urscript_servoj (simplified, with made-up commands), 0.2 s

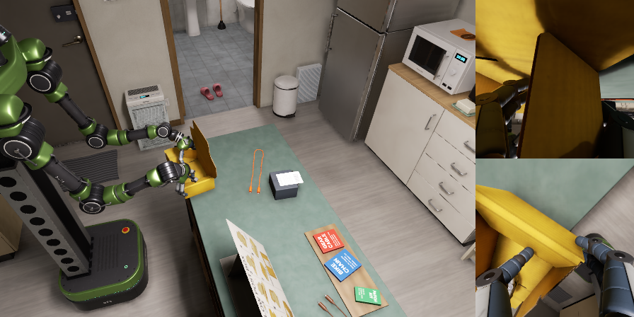R joints 5 13 100 39 -80 132, 603 -173 895, 12 15 -98, -65 -74 -19, 63, tips 0 -41 145, 12 39 147, -12 39 146. L joints -8 12 85 25 -40 -145, 655 6 865, 23 -75 -62, 96 29 0, 72, tips 0 47 145, 12 -43 145, -12 -42 146. Torso joints 613. Base. Camera 598 -1238 2064, 17 70 -69, 97 -25 -2
right: servoj([0.0812, 0.2328, 1.7483, 0.6881, -1.4008, 2.3064])
right: rq_move(127)
right: set_thumb([0.000, -0.041, 0.145])
right: set_index([0.012, 0.039, 0.147])
right: set_middle([-0.012, 0.039, 0.146])
left: servoj([-0.1474, 0.2161, 1.4854, 0.4286, -0.6955, -2.5339])
left: rq_move(108)
left: set_thumb([0.000, 0.047, 0.145])
left: set_index([0.012, -0.043, 0.145])
left: set_middle([-0.012, -0.042, 0.146])
set_torso([0.613])
set_base([0.000, 0.000, 0.0000])

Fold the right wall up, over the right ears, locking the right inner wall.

right: servoj([0.0430, 0.2013, 1.7887, 0.5901, -1.3664, 2.2746])
right: rq_move(137)
right: set_thumb([0.000, -0.038, 0.146])
right: set_index([0.012, 0.038, 0.147])
right: set_middle([-0.012, 0.038, 0.146])
left: servoj([-0.1532, 0.2068, 1.4636, 0.4324, -0.6602, -2.5845])
left: rq_move(115)
left: set_thumb([0.000, 0.044, 0.145])
left: set_index([0.012, -0.041, 0.146])
left: set_middle([-0.012, -0.042, 0.147])
set_torso([0.612])
set_base([0.000, 0.000, 0.0001])
